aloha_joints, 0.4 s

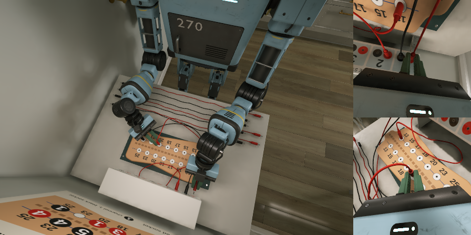R joints 21 -6 1 96 37 -86 121, 477 -81 82, 33 68 -66, 90 -44 0, 10. L joints 36 1 -21 86 -4 -75 22, 596 135 115, 65 0 -76, 0 100 0, 10. Torso joints 519. Base. Camera 580 85 836, -30 -14 -94, -31 95 -5
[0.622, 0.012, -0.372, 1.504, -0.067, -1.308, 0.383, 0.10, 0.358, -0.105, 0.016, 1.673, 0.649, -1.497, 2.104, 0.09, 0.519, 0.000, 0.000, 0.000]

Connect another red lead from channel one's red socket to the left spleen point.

[0.666, 0.002, -0.363, 1.431, -0.054, -1.290, 0.374, 0.00, 0.348, -0.105, 0.020, 1.638, 0.656, -1.465, 2.074, 0.00, 0.519, 0.000, 0.000, 0.000]
